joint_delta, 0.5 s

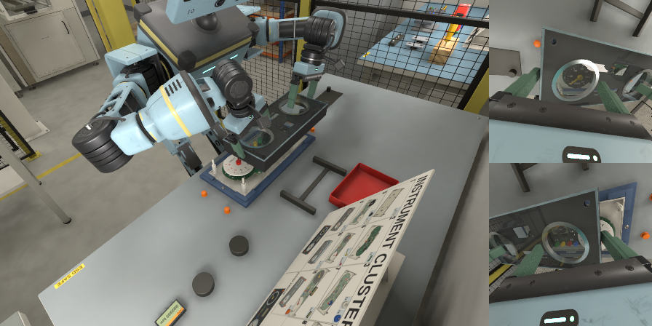R joints 124 50 -74 113 -74 90 -115, 464 -174 132, -1 30 -95, 0 -95 -30, 110. L joints 125 33 -76 109 102 -87 77, 464 64 130, 0 -31 -95, 0 -95 31, 110. Torso joints 345. Base. Camera 847 -611 596, -51 51 -69, 75 65 -6

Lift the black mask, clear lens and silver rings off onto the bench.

R500372492400474470517499 L487572510453523497379499 B500500500
